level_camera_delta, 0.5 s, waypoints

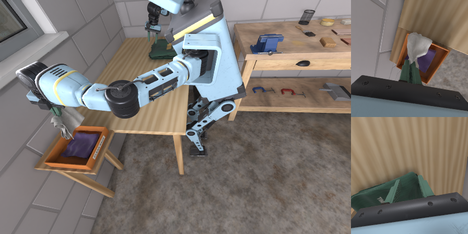R -219 490 1181, -25 97 2, -96 -26 11, 44. L -559 447 423, -36 93 3, 93 36 3, 4. Base. Camera 1481, -6 77 63, 100 8 0

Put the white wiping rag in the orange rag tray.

R500500500500500500501 L454516462494515506496 B500500500
